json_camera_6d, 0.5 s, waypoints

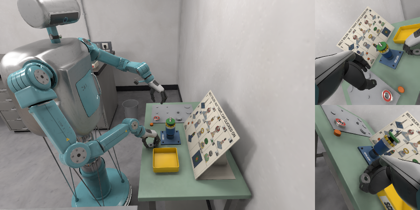R -40 234 981, 3 85 53, 92 -23 32, 29, tips 15 25 124, 22 70 125, 4 69 125. L 4 -24 1065, 3 85 53, -92 -18 34, 38, tips 15 -20 124, 21 -73 125, 4 -73 125. Base. Camera 1552, -3 -85 -53
{"right": {"position": [-0.040, 0.234, 0.981], "rotation": [-0.396, -0.476, 0.785, 0.918, -0.229, 0.324], "gripper": 0.029, "thumb": [0.015, 0.025, 0.124], "index": [0.022, 0.070, 0.125], "middle": [0.004, 0.069, 0.125]}, "left": {"position": [0.004, -0.024, 1.065], "rotation": [-0.386, 0.496, -0.778, -0.922, -0.185, 0.340], "gripper": 0.038, "thumb": [0.015, -0.020, 0.124], "index": [0.021, -0.073, 0.125], "middle": [0.004, -0.073, 0.125]}, "base": [0.000, 0.000, 0.000]}

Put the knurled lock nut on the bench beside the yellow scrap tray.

{"right": {"position": [-0.040, 0.229, 0.979], "rotation": [-0.395, -0.476, 0.786, 0.918, -0.228, 0.324], "gripper": 0.036, "thumb": [0.015, 0.021, 0.124], "index": [0.022, 0.072, 0.125], "middle": [0.004, 0.073, 0.125]}, "left": {"position": [0.004, -0.025, 1.065], "rotation": [-0.378, 0.498, -0.781, -0.926, -0.180, 0.333], "gripper": 0.038, "thumb": [0.015, -0.020, 0.124], "index": [0.021, -0.073, 0.125], "middle": [0.004, -0.074, 0.125]}, "base": [0.000, 0.000, 0.001]}
